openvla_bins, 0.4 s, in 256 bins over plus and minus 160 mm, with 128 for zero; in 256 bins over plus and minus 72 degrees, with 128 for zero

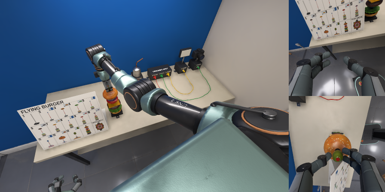R -225 -56 746, 0 62 79, 46 70 -55, 26, tips 0 -22 145, 12 21 147, -12 21 147. L -342 372 538, -36 -8 93, 93 -2 36, 32, tips 0 25 146, 12 -24 147, -12 -24 147. Base. Head -30 52. Camera 1700, 0 -61 -79

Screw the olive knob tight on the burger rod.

128 128 128 128 127 127 42 128 130 129 128 125 128 128 124 128 128 128 128 128 128 128 65 128 128 128 128 128 128 128 128 128 128 128 128 128 128
